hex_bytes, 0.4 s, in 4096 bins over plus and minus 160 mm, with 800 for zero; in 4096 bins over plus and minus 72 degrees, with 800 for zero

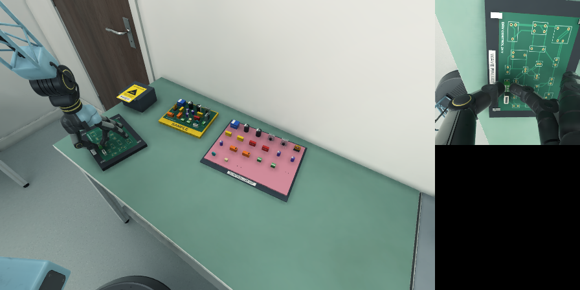R -448 627 556, 4 100 4, 75 -6 66, 6, tips 0 -17 175, 30 105 172, 0 13 178, -30 95 176. Camera 674, 1 75 66, 100 -1 0

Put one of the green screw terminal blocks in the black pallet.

7FF7FE846800800800FFF800800800800800800800800800800800800
